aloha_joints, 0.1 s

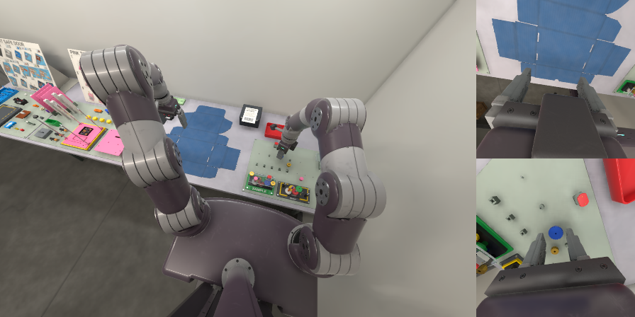R joints -12 36 27 83 0 34 123, 479 -97 54, -1 0 -100, 94 -35 -1, 42. L joints 33 27 6 95 0 53 -33, 417 417 212, 0 0 -100, 0 -100 0, 94. Torso joints 698. Base. Camera 7 18 753, 48 12 -87, 24 -97 0
[0.570, 0.465, 0.105, 1.655, 0.001, 0.917, -0.571, 1.00, -0.213, 0.631, 0.476, 1.453, 0.003, 0.586, 2.141, 0.44, 0.698, 0.000, 0.000, 0.000]

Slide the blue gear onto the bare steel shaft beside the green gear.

[0.570, 0.465, 0.105, 1.655, 0.001, 0.917, -0.571, 1.00, -0.214, 0.637, 0.477, 1.450, 0.002, 0.584, 2.138, 0.44, 0.698, 0.000, 0.000, 0.001]
